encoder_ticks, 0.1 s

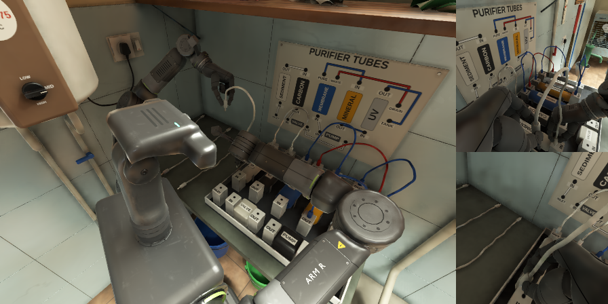R joints 116 4 -88 105 -107 66 -90, 379 187 1048, -8 28 -96, 91 42 4, 5, tips 16 39 124, 24 62 125, 6 56 125, -10 43 56, -22 42 51. L joints 138 71 -91 89 136 -87 19, 389 291 1245, -26 -53 -81, -89 46 -2, 2, tips 16 -36 124, 16 -60 126, 7 -45 63, -10 -43 56, -22 -42 51. Torso joints 238. Base. Camera 28 -249 1569, 43 63 -65, 82 -57 0
3366,2099,1043,3245,829,2795,1028,5,16,39,124,24,62,125,6,56,125,-10,43,56,-22,42,51,3613,2852,1014,3062,3596,1060,2265,2,16,-36,124,16,-60,126,7,-45,63,-10,-43,56,-22,-42,51,238,0,0,2048

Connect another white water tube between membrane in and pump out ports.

3375,2188,1069,3307,874,2780,932,0,17,55,118,22,51,121,5,49,122,-11,44,55,-21,41,51,3575,2823,1007,3139,3596,1160,2276,0,19,-60,114,20,-36,116,7,-45,62,-10,-43,56,-21,-41,52,238,0,0,2048
